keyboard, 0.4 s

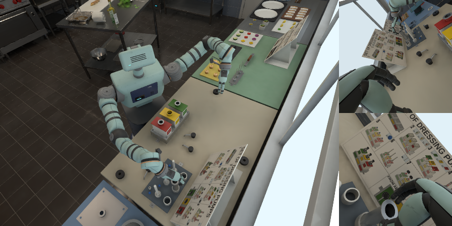R -33 888 316, 1 100 0, 94 -1 -35, 41, tips 13 13 104, 20 66 105, 5 66 105. L 246 769 807, 0 100 0, 15 0 99, 46, tips 13 -10 104, 20 -68 106, 5 -68 105. Base. Camera 1019, -5 77 64, 100 7 0

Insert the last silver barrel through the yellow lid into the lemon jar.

R> a1 f2 x23 thumb 0 3 0 index 0 -6 0 middle 0 -6 0 L> x1
